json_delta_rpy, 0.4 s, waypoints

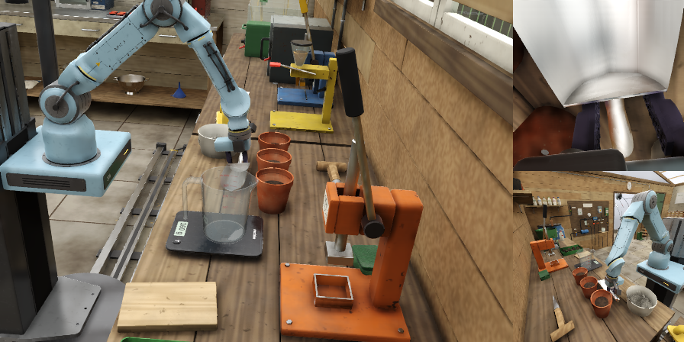R 583 13 25, 18 -2 -98, -98 11 -18, 36. Camera 628 -1308 668, 0 89 -45, 100 4 7

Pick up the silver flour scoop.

{"arm": {"position": {"x": -2.9, "y": -2.2, "z": -0.4}, "rotation": {"roll": 0.0, "pitch": 0.0, "yaw": 0.5}, "grip": 0.33}}
